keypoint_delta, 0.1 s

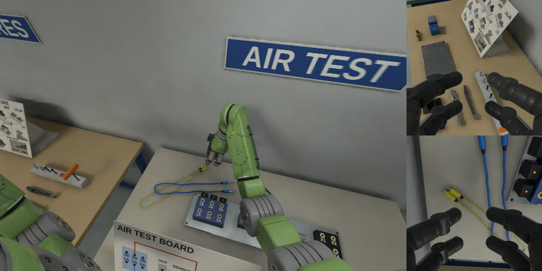R 40 638 457, -25 97 1, -12 -2 -99, 26, tips 18 -21 146, 18 21 146, -18 21 146, -18 -21 146. L -672 388 323, -61 65 46, 60 0 80, 26, tips 18 21 146, 18 -21 147, -18 -21 147, -18 21 147. Base. Camera 814, 0 74 68, 100 0 0

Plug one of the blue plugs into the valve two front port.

R466548496573508485571506486t500500500i500500500m500500500r500500500 L501500500502499503497499496t500500500i500500500m500500500r500500500 B500500500
